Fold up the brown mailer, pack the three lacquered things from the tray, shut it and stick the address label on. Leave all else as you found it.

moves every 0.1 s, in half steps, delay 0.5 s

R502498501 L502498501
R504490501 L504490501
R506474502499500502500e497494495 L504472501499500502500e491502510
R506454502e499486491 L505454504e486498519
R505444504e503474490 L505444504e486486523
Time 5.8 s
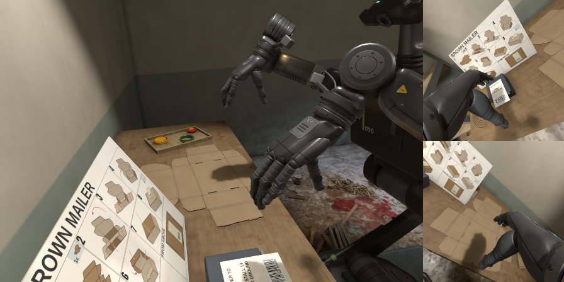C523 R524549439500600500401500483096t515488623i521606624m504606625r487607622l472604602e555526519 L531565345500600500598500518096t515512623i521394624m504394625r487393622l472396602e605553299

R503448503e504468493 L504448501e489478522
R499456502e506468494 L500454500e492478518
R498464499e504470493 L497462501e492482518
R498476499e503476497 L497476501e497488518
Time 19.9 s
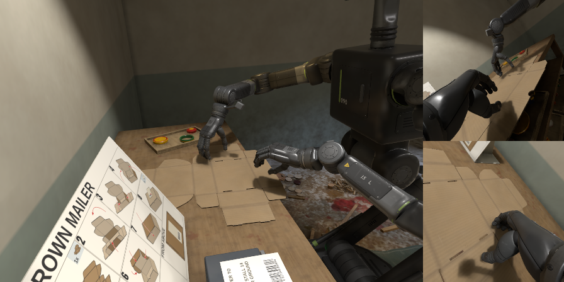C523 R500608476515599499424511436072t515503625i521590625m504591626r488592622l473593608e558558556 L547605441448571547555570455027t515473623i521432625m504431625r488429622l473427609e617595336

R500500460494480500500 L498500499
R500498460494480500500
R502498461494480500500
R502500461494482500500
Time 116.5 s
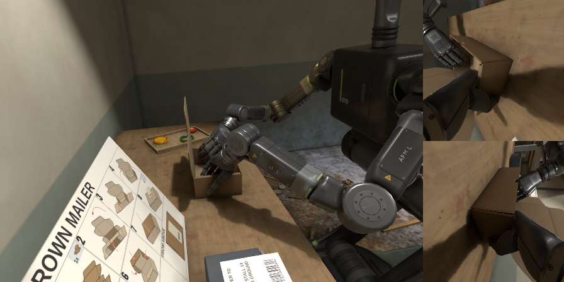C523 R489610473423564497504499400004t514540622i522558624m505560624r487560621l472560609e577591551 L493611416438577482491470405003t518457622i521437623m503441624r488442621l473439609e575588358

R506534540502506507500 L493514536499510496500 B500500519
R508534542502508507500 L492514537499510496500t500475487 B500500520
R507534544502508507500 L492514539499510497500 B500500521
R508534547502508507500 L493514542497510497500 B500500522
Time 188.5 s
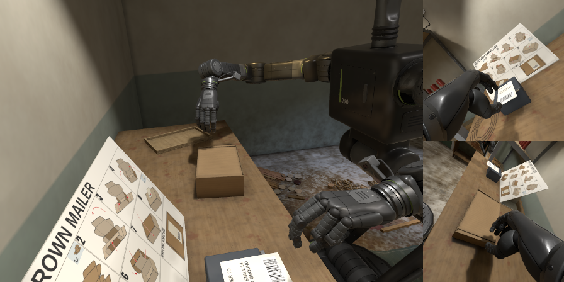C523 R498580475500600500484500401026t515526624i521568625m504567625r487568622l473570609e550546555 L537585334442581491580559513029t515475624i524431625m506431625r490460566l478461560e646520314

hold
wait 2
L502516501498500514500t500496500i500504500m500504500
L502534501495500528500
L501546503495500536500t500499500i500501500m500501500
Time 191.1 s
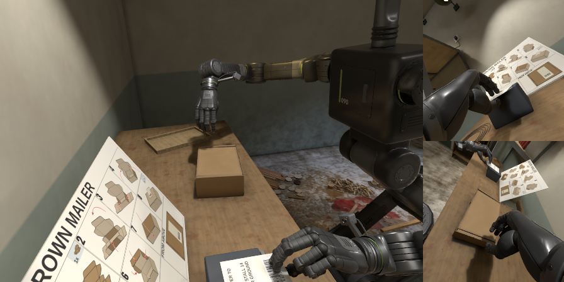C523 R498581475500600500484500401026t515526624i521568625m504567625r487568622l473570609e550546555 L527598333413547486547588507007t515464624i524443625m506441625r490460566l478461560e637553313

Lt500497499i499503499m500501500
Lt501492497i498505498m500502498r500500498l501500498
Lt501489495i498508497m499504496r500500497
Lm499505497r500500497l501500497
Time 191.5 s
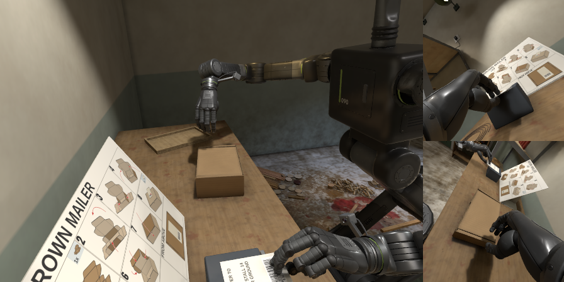C523 R498581475500600500484500401026t515526624i521568625m504567625r487568622l473570609e550546555 L527598333413547486546588507001t515462625i525446626m506446626r490460566l478461560e638553313

Lr500500497
Lt501491497r500500497l501500497
L502500501r500500497
Lr500500497l500500498
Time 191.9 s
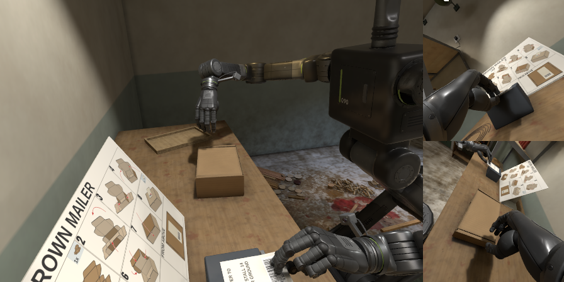C523 R498581475500600500484500401026t515526624i521568625m504567625r487568622l473570609e550546555 L527598333413547486546588507000t515460624i524446626m506446625r490460564l479461558e638553313

Lr500499497l500500498
hold
L502496501r500499498l500499498
L504486501
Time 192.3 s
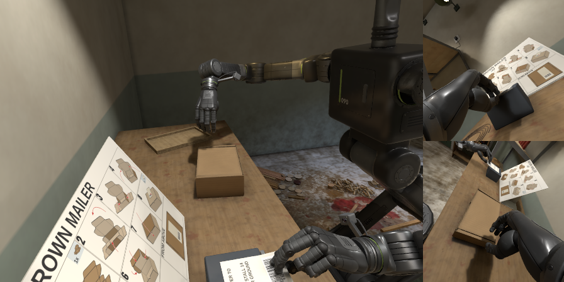C523 R498581475500600500484500401026t515526624i521568625m504567625r487568622l473570609e550546555 L526597333413547486546588507000t515460624i523447626m506446624r490460561l479461555e637553313

L506478502
L508472502r499499499l500499499
L508470502
L508470502
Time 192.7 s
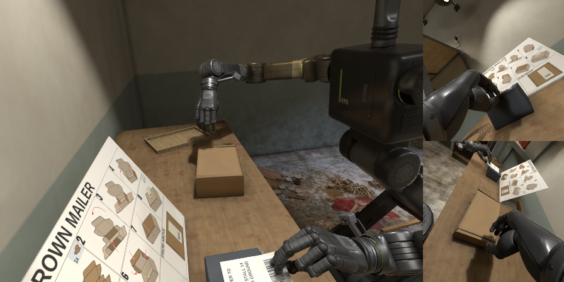C523 R498581475500600500484500401026t515526624i521568625m504567625r487568622l473570609e550546555 L526597333413547486546588507000t515459624i523447626m506447624r490459558l479460552e638552313

L507466504r500498499l500499499
L510454507
L507450530
L502458561500502500500
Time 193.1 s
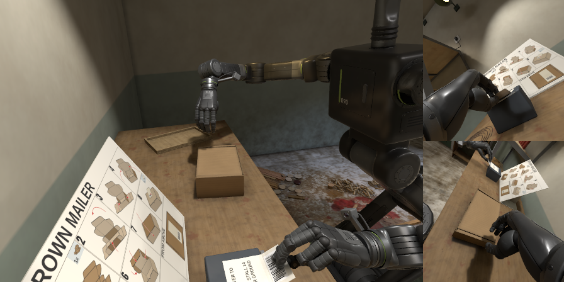C523 R498581475500600500484500401026t515526624i521568625m504567625r487568622l473570609e550546555 L527593333413547486547588507000t515459624i523448625m506447624r490458557l478459551e639549312

L496468587500504500500
L493474596499504502500
L491478602499504502500
L488486605500504500500
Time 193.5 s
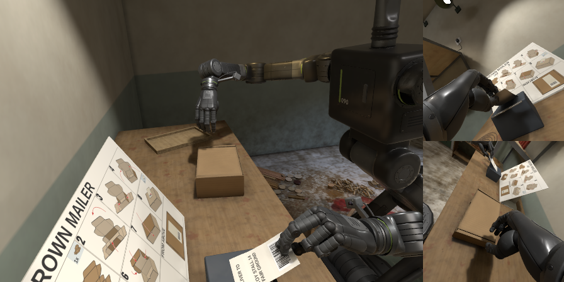C523 R498581475500600500484500401026t515526624i521568625m504567625r487568622l473570609e550546555 L529585335413547486547588507000t515459624i523448625m506447624r490457556l478458550e640543312

L485492607500504500500e449586522
L484496606500504500500
L483496608500506500500
L483498608
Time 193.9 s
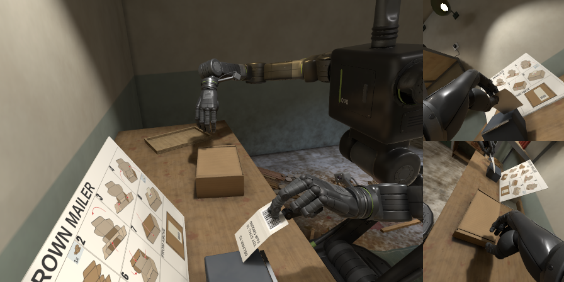C523 R498581475500600500484500401026t515526624i521568625m504567625r487568622l473570609e550546555 L527579357412547488547588506000t515459624i523448625m506447624r490457556l478458550e637551312

L482498610499504502500e428590561
L482500610499504502500e428582568
L483498608499506504500e430572575
L484498606501506504500e436566583
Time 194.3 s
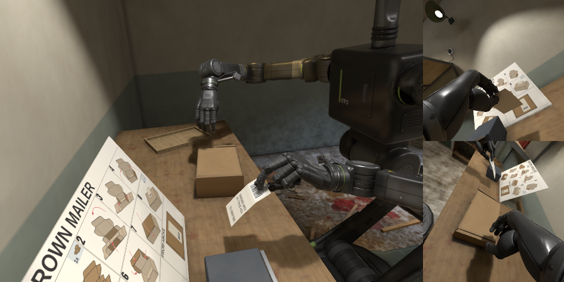C523 R498581475500600500484500401026t515526624i521568625m504567625r487568622l473570609e550546555 L523578378412547491547588505000t515459624i523448625m506447624r490457556l478458550e625570318

L484498604500504506500e440558586
L485498608500504506500e442550593
L485498608500504506500t500492498e445542594
L485496607500504506500e450534593
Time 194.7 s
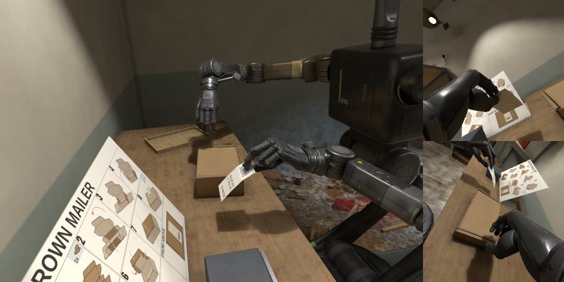C523 R498581475500600500484500401026t515526624i521568625m504567625r487568622l473570609e550546555 L520579398411546493546589503000t515459624i523448625m506447624r490457556l478458550e611588332

L484498604500504506500e454526593
L484498604500504508500e459520592
L487512588500504513500e474514576
L493534555500502521500e495512542
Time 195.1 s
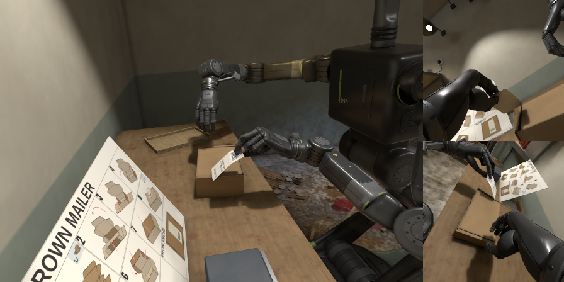C523 R498581475500600500484499401026t515526624i521568625m504567625r487568622l473570609e550546555 L515578423409542496542591502000t515459624i523448625m506447624r490457556l478458550e598598351

L500542525500502521500
L504524508500502513500
hold
hold
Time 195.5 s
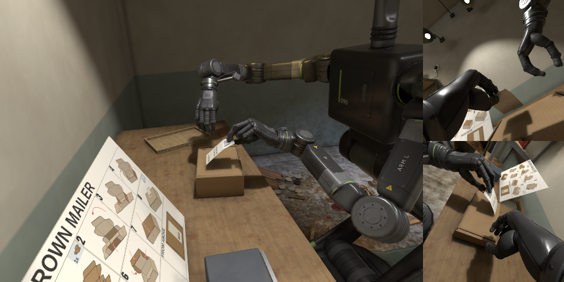C523 R497581475500600499484499401026t515526624i521568625m504567625r487568622l473570609e550546555 L512579442407537497537593501000t515459624i523448625m506447624r490457556l478458550e590603369

L501500498
hold
R502498494
R503504471 L504508499
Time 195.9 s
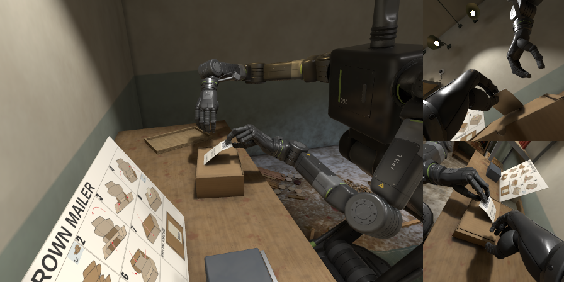C523 R498581475500600500484499401026t515526624i521568625m504567625r487568622l473570609e550546555 L511584445404527498527596500000t515459624i523448625m506447624r490457556l478458550e591604372

R504508447 L506518500
R504512434 L507526498501500496500
R504510432 L505526497500500494500
R504510432 L505526497500500492500
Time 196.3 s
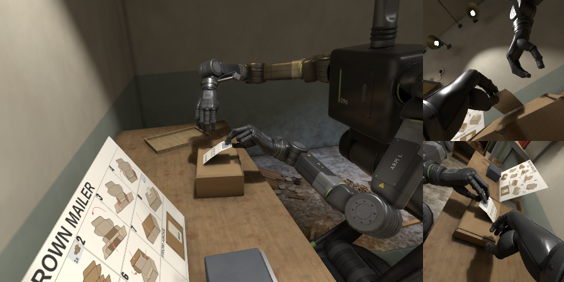C523 R498581475500600499484499401026t515526624i521568625m504567625r487568622l473570609e550546555 L511584445404528498528596500000t515459624i523448625m506447624r490457556l478458550e591604371

R504510432e473500458 L506522500501500490500
R504514432 L504514499
R505518439
R505532449
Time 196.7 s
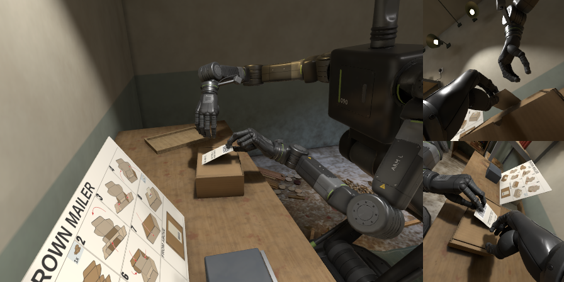C523 R498583463500600500484500401026t515526624i521568625m504567625r487568622l473570609e545548548 L512589445405530498530595501000t515459624i523448625m506447624r490457556l478458550e593605372

R506546466
R505548483
R504540495
R503524499
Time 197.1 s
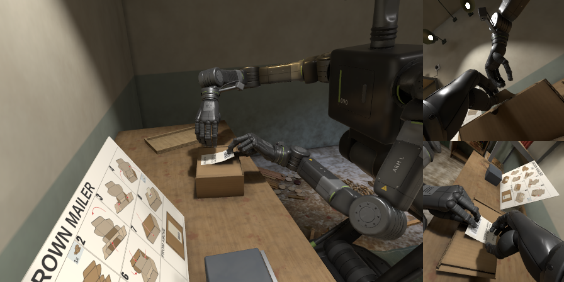C523 R499587449500600500484500401026t515526624i521568625m504567625r487568622l473570609e540548539 L512593445406534498534594501000t515459624i523448625m506447624r490457556l478458550e594606372

Rt499504499i500499500 Lt500489496i499506498m500504499
Rt499510498i500496499m500498499 Lt500487495
Rt500515496i500493498m500497499
hold
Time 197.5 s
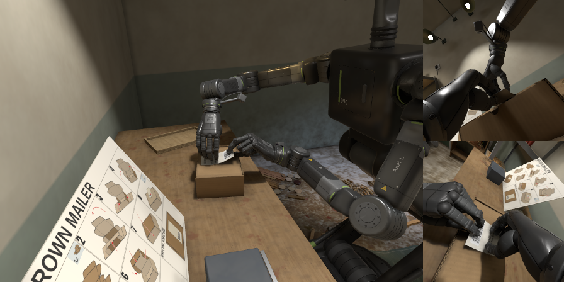C523 R499595445500600499484499401027t516526624i521567625m504567625r487568622l473570609e540553536 L512593445406534498534594501000t514460625i523448625m506447625r490457556l478458550e594606372

Rm500498500 L501498498500500500500
Rt500503500
Ri500497500
hold
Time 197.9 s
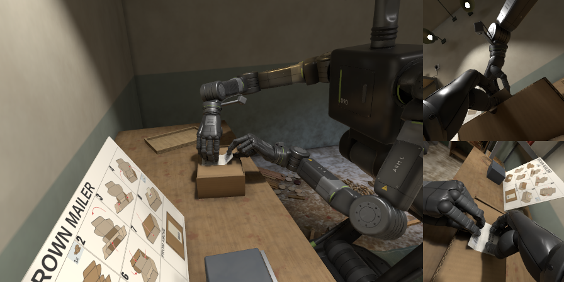C523 R499596445500600499484499401013t516537621i521564624m504564623r487568622l473570609e540553536 L512593445406534498534594501000t514461625i523449625m506448625r490457556l478458550e594606372

Rt500501500
hold
L502498501
hold
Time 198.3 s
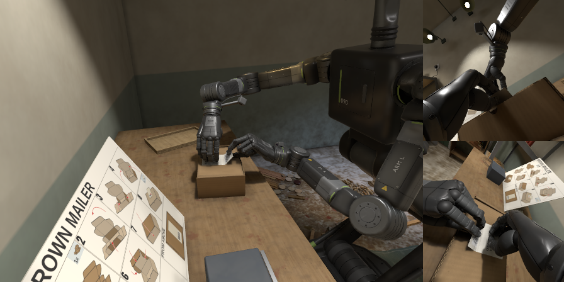C523 R499596445499600498484498401006t516541621i521560623m504564623r487568622l473570609e540553536 L512594445406535498535594501000t514460624i523449625m506448625r490457556l478458550e594606372

Rt499484504i500508502m500504502 Lt501492497i500504499m500502499
Ri500509503m500505503 Lt500498500i500501500m500501500
Rt499487503i500510503m500506503 Lt500501500i500499500m500499500
Rt499489502i500509502 Lt500501500i500498500m500498500
R501510503503498499500t499491502m500505502 Lt500502500i500498500m500497500
Rt499491501i500507501m500505502 Lt501502500i500497500m500497500
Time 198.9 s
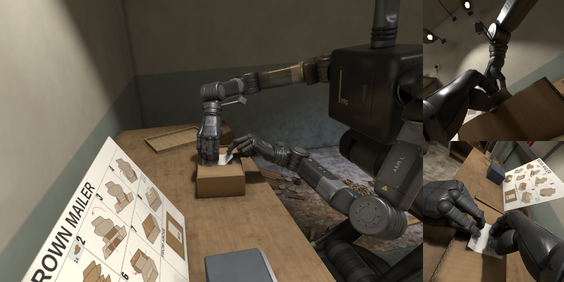C523 R499596445499600498484498401009t516539622i521561623m504564623r487568622l473570609e540553536 L512594445406535498535594501000t514460624i524449625m506448625r490457556l478458550e594606372

R502510501503500499500i500506501 Lt501506500i499492500m500494500r500501502l500501501
Rt498492501m500505502 Lt501508499i500491500m500493500r500502503l500501503
Ri500504501 Lt502508499r500502506l501502506
R501498498500500500500m500505502 Lt502507500r500501504l501501504
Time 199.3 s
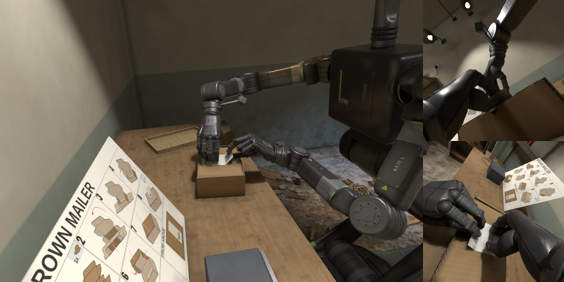C523 R499595445499600499484499401023t516529624i521567625m504566625r487568622l473570609e540553536 L512593445406534498534594501001t513463625i524447626m506446625r490457556l478458550e594606372

Rt499496501i500503501 Lt502506500
R500500500t499499501i500501500m500505501 Lt502506501r500500502l500500502
Rt501504500i500496499 Lt502507501
Rt501505499m500503500 Lr500500502
